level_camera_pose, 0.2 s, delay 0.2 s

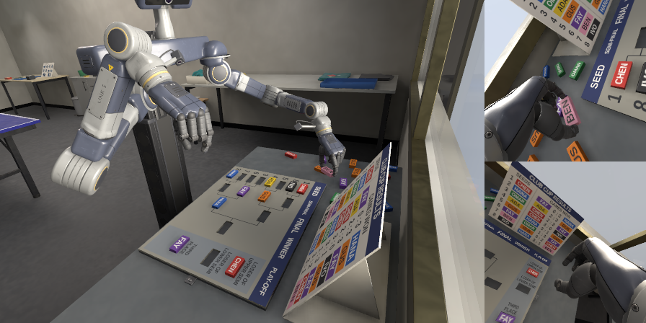R -117 211 521, 0 100 0, 87 0 -49, 17, tips 15 24 124, 15 69 125, 7 43 74, -10 40 66, -22 39 60. L 298 503 901, 1 100 0, -37 0 93, 37, tips 15 -11 125, 15 -82 125, 6 -44 67, -10 -42 60, -22 -41 54. Base. Camera 546, -3 44 90, 100 7 0
R471553380500600500587500451017t500500500i500500500m500500500r500500500l500500500 L575626475501600500463500593037t500500500i500500500m500500500r500500500l500500500 B500500500

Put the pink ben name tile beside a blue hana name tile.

Rt500501500i501499500 L544626481500600500503500600023t500495500i500505500m500500499r500499498l500500499
